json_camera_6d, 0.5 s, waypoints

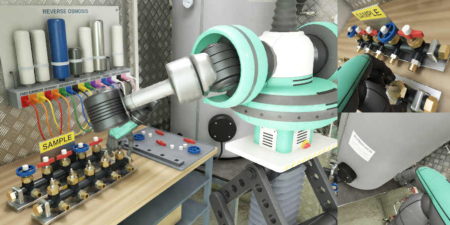R 448 -302 1240, -1 95 31, -13 -31 94, 96, tips 15 -12 123, 21 106 124, 4 106 125, -13 107 122, -28 104 102. L -176 147 1140, -1 95 32, 96 -7 25, 29, tips 15 -16 124, 15 -78 125, 6 -44 75, -10 -40 66, -22 -39 59. Base. Camera 597, 1 -95 -32
{"right": {"position": [0.448, -0.302, 1.240], "rotation": [-0.992, 0.033, -0.123, -0.127, -0.311, 0.942], "gripper": 0.096, "thumb": [0.015, -0.012, 0.123], "index": [0.021, 0.106, 0.124], "middle": [0.004, 0.106, 0.125], "ring": [-0.013, 0.107, 0.122], "little": [-0.028, 0.104, 0.102]}, "left": {"position": [-0.176, 0.147, 1.140], "rotation": [-0.262, -0.312, 0.913, 0.965, -0.072, 0.252], "gripper": 0.029, "thumb": [0.015, -0.016, 0.124], "index": [0.015, -0.078, 0.125], "middle": [0.006, -0.044, 0.075], "ring": [-0.010, -0.040, 0.066], "little": [-0.022, -0.039, 0.059]}, "base": [0.000, 0.000, 0.000]}

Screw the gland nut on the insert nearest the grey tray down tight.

{"right": {"position": [0.447, -0.302, 1.241], "rotation": [-0.992, 0.030, -0.124, -0.127, -0.313, 0.941], "gripper": 0.096, "thumb": [0.015, -0.012, 0.123], "index": [0.021, 0.106, 0.124], "middle": [0.004, 0.106, 0.125], "ring": [-0.013, 0.107, 0.122], "little": [-0.028, 0.104, 0.102]}, "left": {"position": [-0.178, 0.150, 1.140], "rotation": [-0.261, -0.307, 0.915, 0.965, -0.071, 0.252], "gripper": 0.017, "thumb": [0.015, -0.023, 0.124], "index": [0.015, -0.068, 0.125], "middle": [0.006, -0.043, 0.074], "ring": [-0.010, -0.040, 0.065], "little": [-0.021, -0.039, 0.059]}, "base": [0.000, -0.001, 0.000]}
